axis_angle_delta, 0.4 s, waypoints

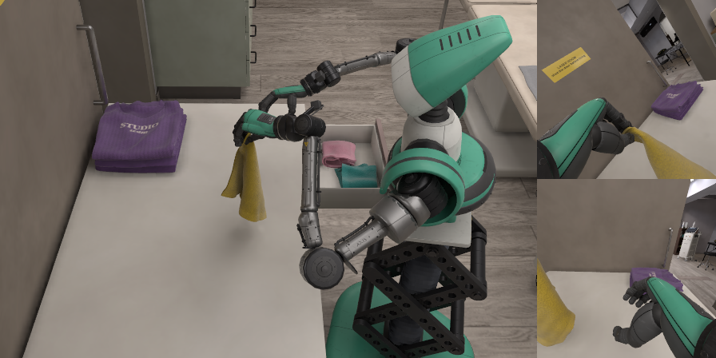R 493 -132 1043, 20 62 -76, 97 -3 24, 50, tips 15 14 124, 21 79 125, 4 79 125, -13 80 121, -28 81 109. L 503 131 1174, 48 -12 -87, -84 20 -50, 0, tips 14 -39 125, 22 -51 126, 6 -50 125, -12 -47 121, -27 -49 109. Base. Camera 134 1310 2139, 19 -72 -67, -97 -26 1

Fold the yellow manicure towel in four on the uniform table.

right position: 0.0 0.0 0.0; gripper: 5.0; thumb: 0.0 -0.1 0.0; index: 0.0 0.0 0.0; middle: 0.0 0.0 0.0; little: 0.0 0.0 0.0
left position: 0.0 0.0 0.2; rotation: 0.00 0.01 -1.00 10.1; thumb: 0.6 -4.3 -2.5; index: -0.4 2.6 -1.3; middle: -0.1 1.2 -0.7; ring: 0.0 0.0 0.0; little: 0.0 -0.1 0.0
base: 0.0 0.0 0.0
